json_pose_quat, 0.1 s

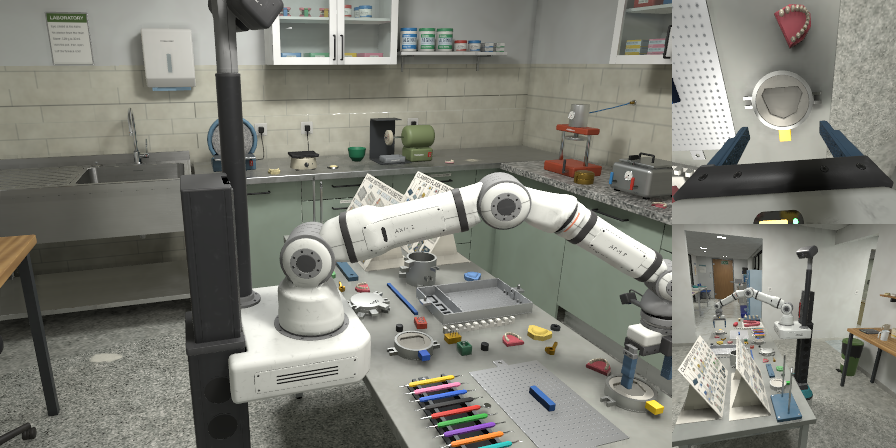R 726 -272 74, -1 0 -100, 100 4 -1, 100. Base. Camera -169 -994 713, 26 92 -30, 96 -28 0
{"arm": {"position": [0.726, -0.272, 0.074], "rotation": [0.002, -0.694, -0.720, 0.004], "gripper": 0.100}, "base": [0.000, 0.000, 0.000]}

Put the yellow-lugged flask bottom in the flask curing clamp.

{"arm": {"position": [0.729, -0.273, 0.070], "rotation": [-0.003, -0.687, -0.727, 0.002]}}
